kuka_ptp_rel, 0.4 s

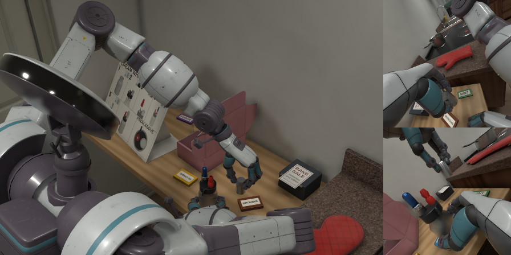R joints 80 15 -124 109 -12 -100 -162, 584 105 68, 73 56 -38, 61 -79 0, 59, tips 22 16 153, 29 96 155, 6 96 154. L joints 127 29 -136 110 99 -16 1, 618 -10 219, 1 1 -100, -36 93 1, 23, tips 21 -36 153, 34 -80 154, 9 -80 154. Torso joints 542. Base. Camera -280 -701 1299, 56 57 -60, 69 -72 -3

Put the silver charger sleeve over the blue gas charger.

R: PTP_REL {A1 0.43, A2 0.01, A3 0.14, A4 0.31, A5 0.02, A6 -0.28, A7 -0.24}
R: GRIP(44.7)
L: PTP_REL {A1 3.14, A2 2.16, A3 0.76, A4 4.93, A5 -27.10, A6 -4.80, A7 37.40}
L: GRIP(8.3)
SET_torso({t1 -2.1})
